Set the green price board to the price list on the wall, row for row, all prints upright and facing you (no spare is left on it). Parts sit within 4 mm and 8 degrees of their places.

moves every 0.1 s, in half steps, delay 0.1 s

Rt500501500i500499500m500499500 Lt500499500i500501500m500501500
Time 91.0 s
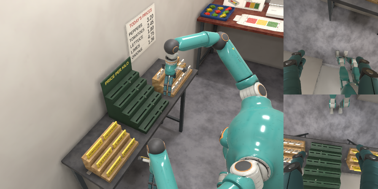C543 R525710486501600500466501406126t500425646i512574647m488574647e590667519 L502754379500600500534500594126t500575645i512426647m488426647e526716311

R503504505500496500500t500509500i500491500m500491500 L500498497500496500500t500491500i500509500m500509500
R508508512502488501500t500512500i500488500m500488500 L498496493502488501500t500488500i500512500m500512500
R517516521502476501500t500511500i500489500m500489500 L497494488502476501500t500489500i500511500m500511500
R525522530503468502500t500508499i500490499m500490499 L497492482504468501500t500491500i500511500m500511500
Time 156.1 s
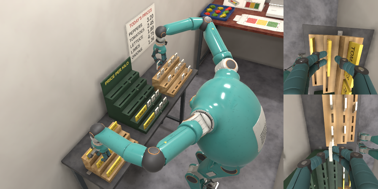C543 R510737572493600506585509448003t500490645i512510646m488510646e588681595 L430763415486599508416484553019t500519645i512483647m488483646e499700368

R443522408497500498500e420496456
R443524408498500496500e419500451
R443528408e422504448
R444530409497500498500e422510443
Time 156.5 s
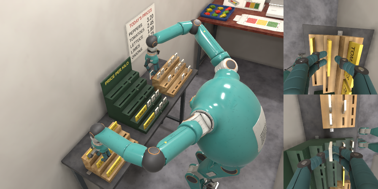C543 R498742552496600505585506447003t500490645i512510646m488510646e570680585 L430763415486599509416484552019t500519645i512483647m488483646e499700368

R445532412497500498500e425516440
R448536418498500496500e431522439
R453532424e439522441
R463530440498500499500e453520450
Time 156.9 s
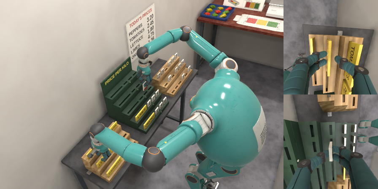C543 R487749533499600504585503447003t500490645i512510646m488510646e553683572 L430763415486599509416484553019t500519645i512483647m488483646e499700368

R471526456e469518465
R483518473e479514478
R491510485e488504486
R498510496498500499500
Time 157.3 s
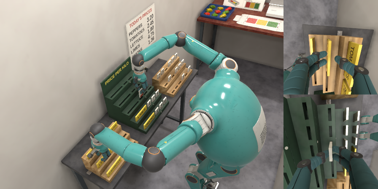C543 R481754525499600503585502447003t500490645i512510646m488510646e545687563 L430763415486599509416484552019t500519645i512483647m488483646e499700368

R498500499
hold
hold
R500508500502498501500
R502516501500496503500
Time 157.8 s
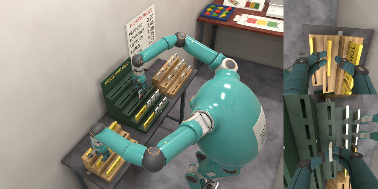C543 R481755524500600502585501447003t500490645i512510646m488510646e544688563 L430763415486599509416484552019t500519645i512483647m488483646e499700368

R502522501
R500524500
R500524500
R500520500
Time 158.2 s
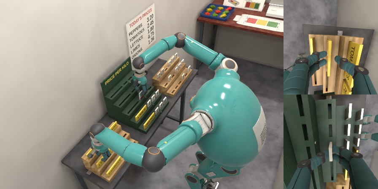C543 R481759524499600502586502449003t500490645i512510646m488510646e544689564 L430763415486599509416484552019t500519645i512483647m488483646e499700368

R500512500
R500504500
hold
hold
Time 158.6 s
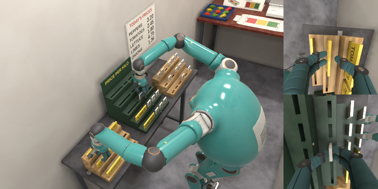C543 R481761524498600502586502449003t500490645i512510646m488510646e544691564 L430763415486599509416484552019t500519645i512483647m488483646e499700368

R500500500t500506497i500495498m500495498
Rt500499500i500499500m500499500
Rt500498500i500502500m500502500
Rt500498500i500503500m500503500
R500498500t500497500i500504500m500504500
R500496500t500495500i500505500m500505500
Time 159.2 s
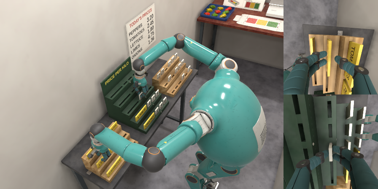C543 R481761524499600502586502449008t500487645i512512646m488512646e544691564 L430763415486599509416484552019t500519645i512483647m488483646e499700368

R500484500
R503470502m500503500e508478496
R512460514502500501500e518474509
R523456532e531470525
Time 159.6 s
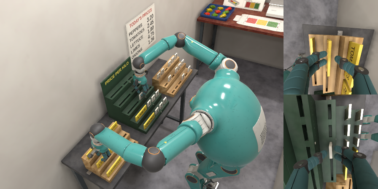C543 R482757525498600503586503449016t500483645i512516646m488516647e545689564 L430763415486599509416484552019t500519645i512483647m488483646e499700368

R535468556500500503500
R543480571502500504500
R547488576502500504500
R548494577503500502500e561492559
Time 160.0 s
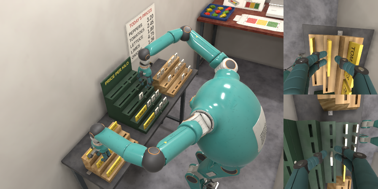C543 R490750537495600504586506449017t500482645i512517646m488517647e554684573 L430763415486599509416484552019t500519645i512483647m488483646e499700368

R547496579503500502500e564492554
R547496579e568496552
R548500577502500504500e568502549
R548502577e569504545
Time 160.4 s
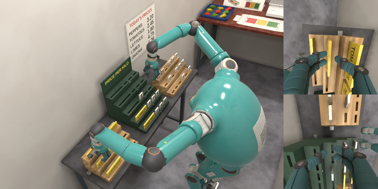C543 R500750554493600505586509449017t500482645i512517646m488517647e568683586 L430763415487599509416484552019t500519645i512483647m488483646e499700368

R548502577503502502500e570506541
R547506579503502502500e570512538
R548506577502500504500e572514535
R547510576e569514529
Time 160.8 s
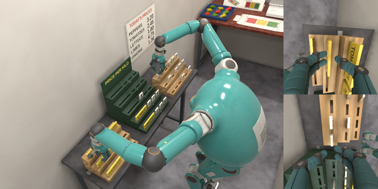C543 R510750572490599507585512449017t500482645i512517646m488517647e584684595 L430763415487599509416484552019t500519645i512483647m488483646e499700368

R538514564502500501500
R530518549502502501500
R519514531
R510512516502500501500
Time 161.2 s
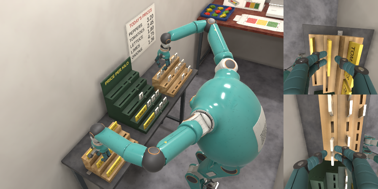C543 R518753584488599508584514448017t500482645i512517646m488517647e596687600 L430763415486599509416484552019t500519645i512483647m488483646e499700368

R504506508
R500502503
hold
hold
R500510500t500503500i500496500m500496500
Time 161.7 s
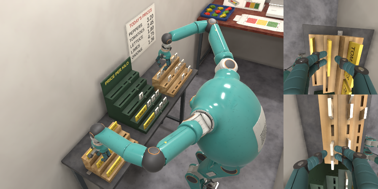C543 R519755586488599508585515449017t500482645i512517646m488517647e598689601 L430763415486599509416484552019t500519645i512483647m488483646e499700368

R500522500t500504500m500495500
R501528498i500496500m500495500
R500526500t500504500i500495500m500495500
R500518500t500504500m500495500
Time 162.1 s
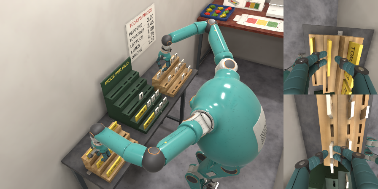C543 R519758586488599508584515448010t500486645i512513646m488513647e598690602 L430763415486599509416484552019t500519645i512483647m488483646e499700368

R500512500t500504500i500495500m500495500
Rt500501500i500499500m500499500
R500502500t500505498i500497499m500496498
R500492500t500510495i500493497m500493496
